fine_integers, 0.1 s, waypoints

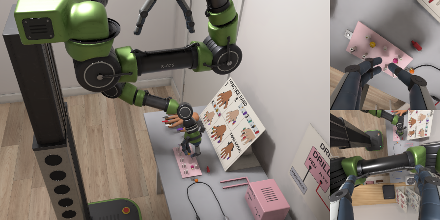R 277 -198 1628, 0 0 -100, 100 0 0, 126, tips 0 -75 146, 12 74 147, -12 74 147. L 475 4 857, -3 0 -100, 48 -88 -2, 13, tips 0 16 145, 12 -15 147, -12 -14 147. Base. Camera 88 -982 2021, 19 74 -65, 98 -22 3
27669,-19816,162789,-22205,-22204,43,12610,0,-7484,14559,1152,7362,14675,-1152,7362,14675,47467,361,85695,-30367,-7713,486,1307,0,1564,14549,1151,-1471,14663,-1151,-1435,14677,0,0,0

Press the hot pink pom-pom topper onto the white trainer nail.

27633,-19738,162793,-22208,-22206,26,12610,0,-7483,14560,1151,7360,14675,-1152,7360,14675,47776,-1986,84619,-30425,-7684,417,1345,0,1615,14528,1152,-1544,14658,-1151,-1427,14681,7,-15,-8
